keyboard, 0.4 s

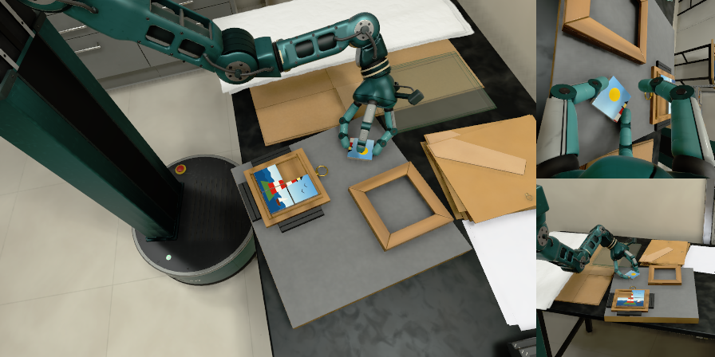R 131 636 415, -28 61 -74, -92 -40 3, 56, tips 0 -37 153, 26 15 150, -35 20 152. Base. Camera 696, -11 87 48, 99 13 0

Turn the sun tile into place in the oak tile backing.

> a7 r33 s3 q7 x15
